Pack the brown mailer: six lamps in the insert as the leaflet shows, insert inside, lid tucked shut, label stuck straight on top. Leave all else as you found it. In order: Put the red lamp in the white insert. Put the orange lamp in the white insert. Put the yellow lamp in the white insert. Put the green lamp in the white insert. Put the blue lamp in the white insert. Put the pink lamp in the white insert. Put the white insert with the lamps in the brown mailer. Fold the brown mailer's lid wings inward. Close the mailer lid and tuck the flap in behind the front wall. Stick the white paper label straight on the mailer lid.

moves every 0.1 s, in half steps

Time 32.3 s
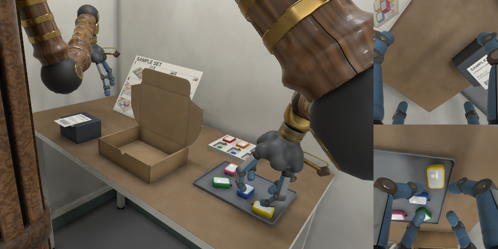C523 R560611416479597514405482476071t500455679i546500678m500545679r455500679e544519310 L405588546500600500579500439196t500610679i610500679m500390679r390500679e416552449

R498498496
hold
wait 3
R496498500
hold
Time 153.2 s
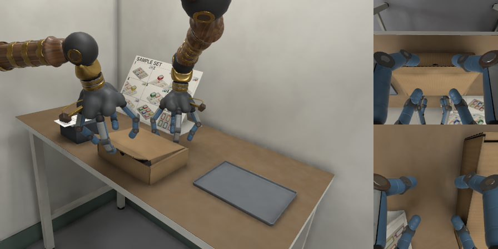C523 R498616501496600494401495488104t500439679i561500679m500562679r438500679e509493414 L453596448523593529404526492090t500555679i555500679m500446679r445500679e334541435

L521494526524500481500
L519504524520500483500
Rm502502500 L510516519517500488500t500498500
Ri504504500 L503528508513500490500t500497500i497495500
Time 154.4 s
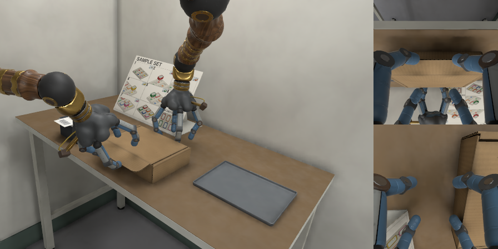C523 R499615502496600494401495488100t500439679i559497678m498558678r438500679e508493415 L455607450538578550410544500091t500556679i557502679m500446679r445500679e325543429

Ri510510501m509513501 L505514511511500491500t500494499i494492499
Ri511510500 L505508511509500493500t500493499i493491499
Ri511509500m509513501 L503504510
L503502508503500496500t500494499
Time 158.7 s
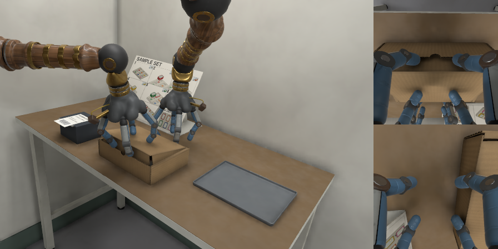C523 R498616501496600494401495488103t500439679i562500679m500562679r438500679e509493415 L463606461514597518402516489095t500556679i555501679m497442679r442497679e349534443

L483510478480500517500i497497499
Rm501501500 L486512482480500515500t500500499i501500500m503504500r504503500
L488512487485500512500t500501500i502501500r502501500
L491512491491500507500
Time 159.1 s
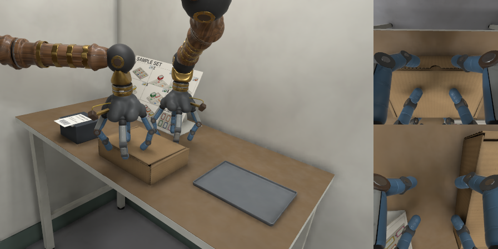C523 R498616501496600494401495488103t500439679i561501679m500562679r438500679e509493415 L460609457504600506401505488087t500554678i553499679m502447679r446501679e353533444

L493510493493500505500t500501501m500500501
Rm501501500 L495508495
Lm499499500
Ri502501499 Lr500499500
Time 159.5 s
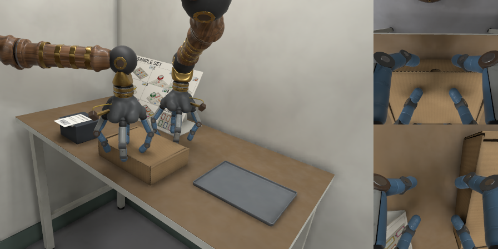C523 R498616501496600494401495488103t500439679i561501679m500562679r438500679e509493415 L460610456502600503401503488088t500555679i554500679m501447679r446501679e354532443

Lm499498500r499499500
Ri502500500 Lm499498500
Lm499498501
L496496497500500500500m499497501
R498496498 L493488495504500498500
R500494502 L487478496507500495500
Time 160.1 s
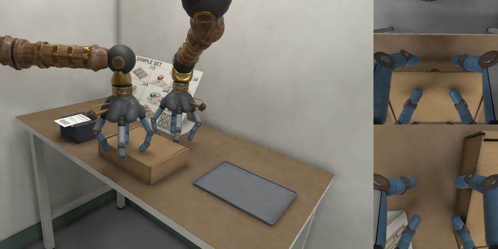C523 R498616501496600494401495488104t500439679i562500679m501562679r438500679e509493415 L459608456504600505401504488091t500555679i554500679m500445679r446500679e353533443

R502490504 L475472497509500491500t500497500i497500500m500504500r503500500
R502488504i500499500m499500500 L457478507513500488500t500491500i492500500m500510500r508500500
R502490504 L441488513517500488500t500487500i488500500m500513500r512500500
R502492504i499500500 L435496516517500488500t500487500i488500500m500513500r512500500e415508494
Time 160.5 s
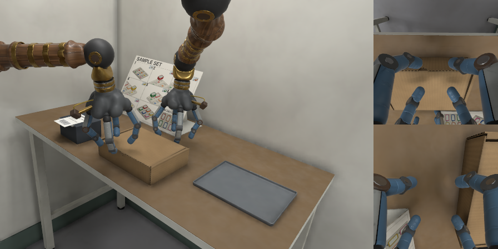C523 R499614503496600494401495488104t500439679i563500679m500562679r438500679e509492415 L450604458513598516402515489070t500544679i546500679m500455679r454500679e339538439

R502492504i499500500 L436500518519500488500t500487500i488500500m500513500r512500500e410484521
R502492502 L434502520518500486500t500487500i488500500m500513500r512500500e408468536
R502488502t500506500i495500500m500494500r505500500 L430504521518500486500t500492500i488500500m500512500r512500500e406458540
R502484500t500512500i489500500m500489500r511500500 L422506522520500485500t500494500i494500500m500507499r505500500e400462521
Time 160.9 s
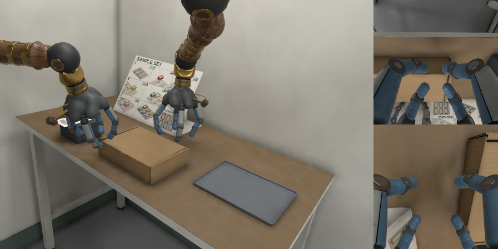C523 R500612504496600494401495488098t500442679i560500679m500560679r441500679e509492416 L435605463524592531404527492042t500530679i532500679m500469680r468500679e318532444

R502478498t500513500i488500500m500488500r512500500 L416506523522500483500i494500500m500505499r506500500e392474493
R500474498t500513500i488500500m500487500r512500500 L412506523524500481500t500495498i495500498m500506497r505500498e386478476
R500470498t500513500i488500500m500488500r512500500 L408506525526500479500t500499500i497500500m500501500r503500500
R498470498t500513500i488500500m500487500r512500500 L405506528526500479500
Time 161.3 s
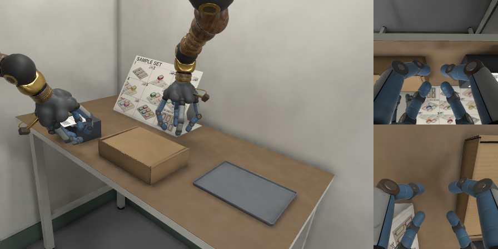C523 R500607504496600494401495488066t500459679i545500679m500544679r456500679e512489415 L416606470537580547410543499034t500527679i527500679m500473678r472500678e292527439

R498468496t500513500i488500500m500487500r512500500 L405506528528500478500
R493466495498500502500t500513500i488500500m500487500r512500500 L407508528528500478500
R489466495t500507500i487500500m500487500r512500500 L410508525526500481500
R489474495t500505500i494500500m500494500r507500500e501484508 L436506518518500486500
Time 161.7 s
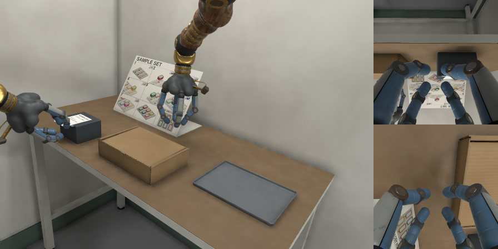C523 R498600503495600494401495488037t500473680i531500679m500529680r469500679e515485414 L396607476548563561417555508036t500528679i527500679m500472679r472500679e269522423

R495484495498500502500t500502499i494500499m500495499r506500499 L465504508509500493500
R498490496t500503498i496500498m500496498 L479502507506500497500
R498492496t500500499i497500500m500498500r503500500 L481502506506500497500
R498490496m500499500 L478504505504500498500e487516445
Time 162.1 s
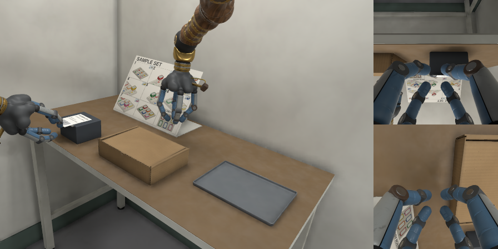C523 R497598503494600493401494488032t500475678i527500679m500526679r474500679e516483414 L391608478550559564419557511036t500528679i527500679m500472679r472500679e264521416

R495488495t500499501 L479500507503500496500e490534404
R495488493498500500500i499500500 L487496506e498530422
R495488495 Le504514469
hold
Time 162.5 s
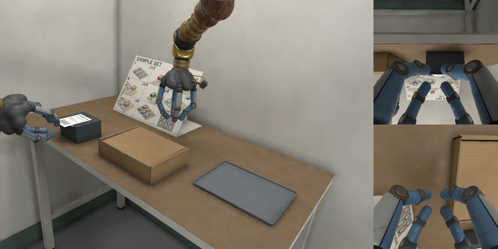C523 R496596502494600492401494488032t500474679i526500679m500526679r474500679e517482414 L389608479551557564420559512036t500528679i527500679m500472679r472500679e263526401

R500498500
hold
hold
hold
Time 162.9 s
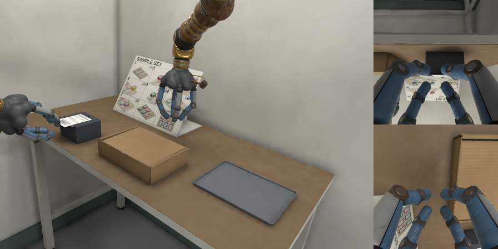C523 R496596503494600492401493488032t500474679i526500679m500526679r474500679e517481414 L389608479551557564420558512036t500528679i527500679m500472679r472500679e263526401

hold
hold
R501498496
hold
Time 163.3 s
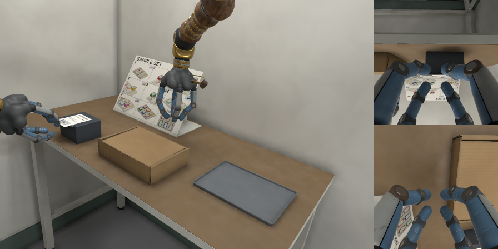C523 R496596502494600492401493488032t500474679i526500679m500526679r474500679e517481414 L389608479551557565420558512036t500528679i527500679m500472679r472500679e263526401

L500498498
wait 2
L497500504502500500500e501498510
L493502511504500500500e500494518
L490504519504502498500e499492522
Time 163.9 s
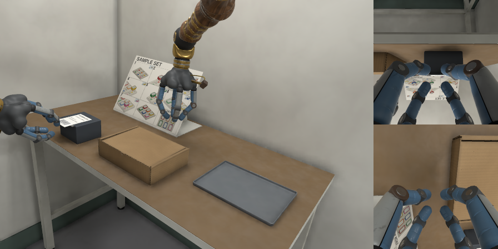C523 R496596502494600492401493488032t500474679i526500679m500526679r474500679e517481414 L388608480551556565420558513036t500528679i527500679m500472679r472500679e262526403

L489504524503502496500e499496512
L493504525504500498500e505504505
L497504523504500498500e511508505
L508500519
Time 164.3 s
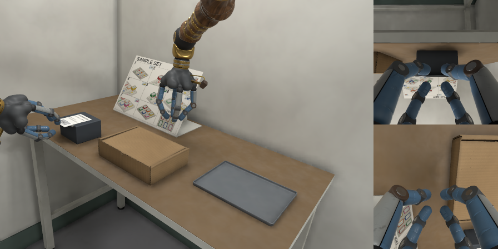C523 R496596502494600492401493488032t500474679i526500679m500526679r474500679e517481414 L387609486553553566421560515036t500528679i527500679m500472679r472500679e263526404

L514500518502500500500
L518500518
L517500520
L514500514
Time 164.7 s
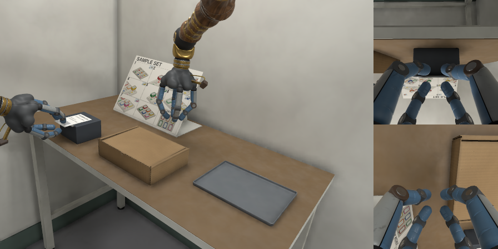C523 R496596502494600492401493488032t500474679i526500679m500526679r474500679e517481414 L390610491553553567421560515036t500528679i527500679m500472679r472500679e266527408

L509498509
hold
hold
hold
